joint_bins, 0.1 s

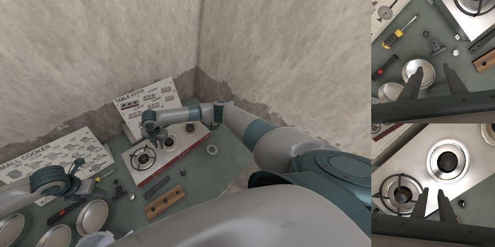R joints 60 17 -85 99 60 -91 108, 521 -2 166, 0 0 -100, -45 -89 0, 25. L joints 55 68 -90 135 57 -77 55, 365 329 187, 0 0 -100, -26 -97 0, 53. Torso joints 934. Base. Camera 127 -25 852, 58 -22 -78, -35 -94 0

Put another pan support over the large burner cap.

128 137 129 129 129 131 120 49 128 128 128 128 128 128 128 106 128 128 128 128
